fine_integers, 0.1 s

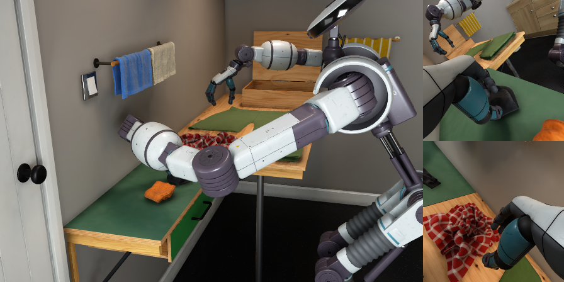R 675 -465 981, -1 0 -100, 91 42 -1, 60, tips 21 17 153, 30 98 154, 6 98 154. L 717 98 848, -12 -23 -97, 45 86 -26, 32, tips 21 -32 153, 30 -84 155, 6 -84 155. Base. Camera 105 1658 1491, 27 -91 -31, -96 -28 -2
67527,-46519,98101,-16835,-26467,111,6041,2135,1724,15321,2967,9794,15420,607,9816,15409,71655,9765,84791,-7292,-29698,3911,3190,2146,-3165,15309,2985,-8408,15455,600,-8381,15469,0,0,0

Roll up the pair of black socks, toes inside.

67538,-46503,98090,-16834,-26466,115,6017,2145,1699,15301,2936,9806,15419,606,9802,15408,71757,9918,83939,-7292,-29698,3904,3559,2146,-2965,15309,2985,-8608,15455,600,-8631,15469,2,-14,0
